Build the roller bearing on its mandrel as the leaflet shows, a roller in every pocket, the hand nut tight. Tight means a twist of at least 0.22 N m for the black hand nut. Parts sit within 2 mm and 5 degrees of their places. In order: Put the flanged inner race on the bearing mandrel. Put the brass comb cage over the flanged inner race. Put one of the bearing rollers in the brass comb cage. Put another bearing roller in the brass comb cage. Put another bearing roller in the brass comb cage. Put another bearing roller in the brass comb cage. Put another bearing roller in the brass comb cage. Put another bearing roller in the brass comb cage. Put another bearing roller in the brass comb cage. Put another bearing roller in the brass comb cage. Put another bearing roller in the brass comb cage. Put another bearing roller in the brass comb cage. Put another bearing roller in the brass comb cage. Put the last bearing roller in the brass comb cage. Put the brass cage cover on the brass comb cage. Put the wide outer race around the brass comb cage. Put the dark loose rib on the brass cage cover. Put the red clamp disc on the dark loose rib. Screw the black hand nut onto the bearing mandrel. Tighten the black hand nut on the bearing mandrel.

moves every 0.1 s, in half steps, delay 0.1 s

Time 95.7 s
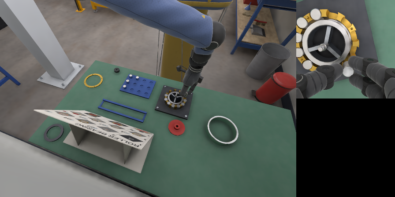C556 R553659361500600500564500577008t500484677i515513678m485517678e454530365

hold
hold
R502506501
R499514502
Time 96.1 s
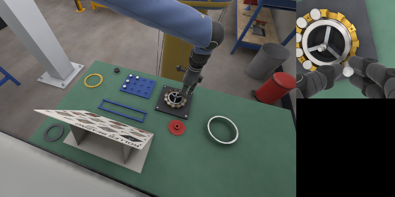C556 R553660361500600500564501577008t500484677i515513678m485517678e454530365

R501516503
R501512503
R501506503
hold
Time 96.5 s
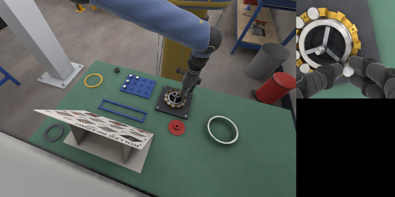C556 R552663361500600500564501577008t500484677i515513678m485517678e454533366

hold
Rt500503499m500497499
Rt500501500i500499500m500499500
Rt500499500i500501500m500501500
R504498501t500498500i500502500m500502500
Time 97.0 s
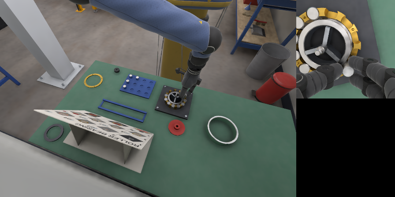C556 R552663361500600500564501577009t500484677i515513678m485517679e454533366

Rt500497500i500504500m500503500
Rt500495500i500506500m500504500
Ri500506500m500502500
hold
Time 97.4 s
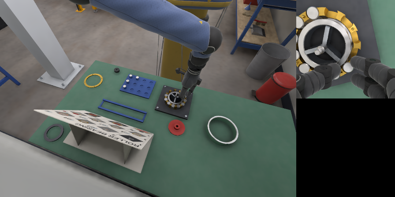C556 R552663361500600500564501577018t500479677i515519678m485521679e454533366

hold
hold
R501494503
R499470504
R493446508500502500500
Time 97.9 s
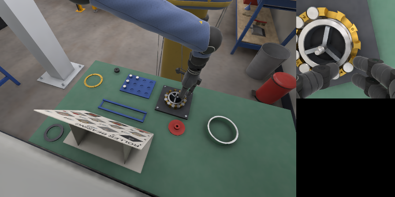C556 R552662361500600500564500577020t500478677i515521678m485521679e453531366

R469436521500504500500
R445440534500506500500e436458530
R429468545500508500500e424472541
R420498550502508501500
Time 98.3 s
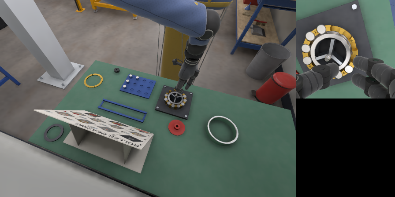C556 R543649366500600499567501574020t500478677i515521678m485521679e441523372

R418516551502508501500
R418520551502510501500
R418522551500510500500e416512570
R418522551500508500500e418510575
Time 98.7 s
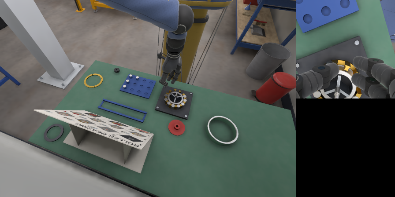C556 R524653377500600500572500569020t500478677i515521678m485521679e422526385

R420522552502508501500e417510578
R420522552500510500500e420512586
R418524551499510502500e421512591
R419522549500508500500e424508598
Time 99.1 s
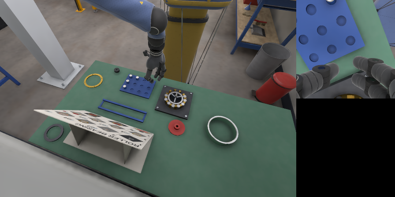C556 R505659389500600499577500564020t500478677i515521678m485521679e405528403

R419522549500508500500e427504603
R420522550500510500500e432502605
R432518541500508500500
R450514533500506500500
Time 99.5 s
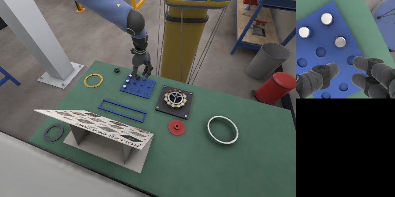C556 R486665399500600500581500559020t500478677i515521678m485521679e391529424

R474506518
hold
hold
hold
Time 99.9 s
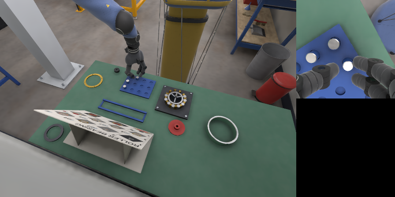C556 R481666402500600500582500557020t500478677i515521678m485521679e389529429

R501508503
R501518504
R501520504
R501516503
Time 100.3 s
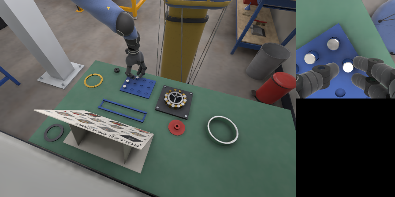C556 R481669403500600500582500557020t500478677i515521678m485521679e389531429

R504508501
hold
hold
hold
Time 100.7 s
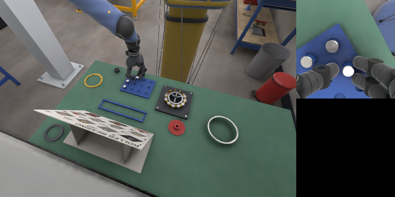C556 R481671403500600500582500557020t500478677i515521678m485521679e389532429

Rt500505500i500495500m500494500
Rt500506500i500494500
R502498501t500506500m500493500
Rt500506499i500494499m500493499
Rt500501500i500494500m500498499
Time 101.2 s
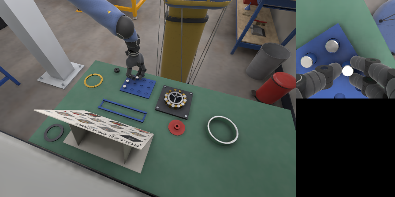C556 R481671403500600500582500557010t500483677i515516678m485516679e389532429

Rt500502499i500499500m500497499
Rt500505498i500498499m500495498
Ri500499499
R501496503
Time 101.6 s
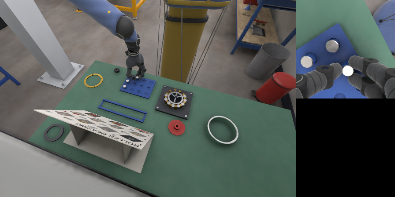C556 R481671403500600500582500557008t500484677i515514678m485515679e389532429

R503486503
R509472499i500498499
R530458487499504502500
R556452473501506503500e533482433
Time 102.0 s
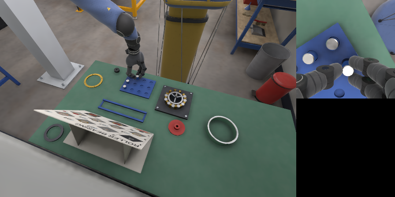C556 R483666401500600499583500556008t500484677i515514678m485515679e390530426

R580462461502508501500e553484406
R593476453502510501500
R597484454501512503500
R597488454499512502500
